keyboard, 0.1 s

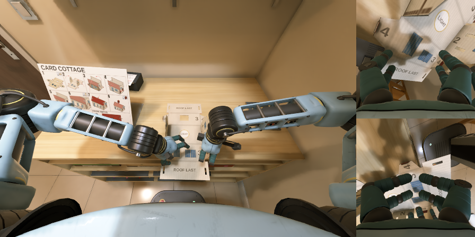R 121 489 181, 0 100 -1, -31 0 -95, 10, tips 19 -13 109, 19 13 109, -19 13 109, -19 -13 109. L -12 498 185, 38 91 19, 74 -42 52, 90, tips 19 53 131, 19 -53 131, -19 -53 131, -19 53 131. Base. Head 0 54. Camera 554, 0 81 59, 100 0 0

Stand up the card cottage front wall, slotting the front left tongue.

R> a5 r1 w2 q6 L> a12 f1 s2 k3 q3 l4
